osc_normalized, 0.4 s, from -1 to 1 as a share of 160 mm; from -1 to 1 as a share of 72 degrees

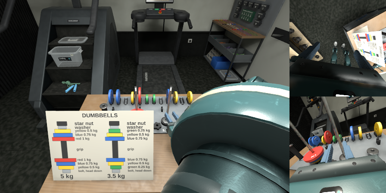R 326 -541 118, 85 -53 -6, -53 -84 -10, 32. L 547 180 496, 0 0 -100, 0 -100 0, 110. Base. Head -49 39. Camera 86 -65 657, 51 -59 -63, -75 -66 0

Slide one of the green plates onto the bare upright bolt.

[0.092, 0.119, 0.076, 0.334, -0.027, -0.143, 0.41, 0.000, 0.000, 0.000, 0.000, 0.000, 0.000, -1.00, 0.000, 0.000, 0.000, 0.000, 0.000]
